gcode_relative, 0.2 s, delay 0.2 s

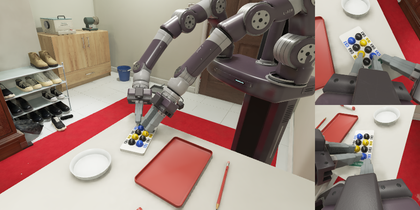R 568 25 808, 30 71 -64, 92 -39 0, 0. L 551 80 811, 66 9 -75, 13 -99 0, 29. Camera 738 619 1193, -34 -82 -46, -93 37 3

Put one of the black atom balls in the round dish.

T2 G91 G1 X-0.1 Y0.0 Z-0.1 A0.1 B-0.5 C-0.4 S26.0
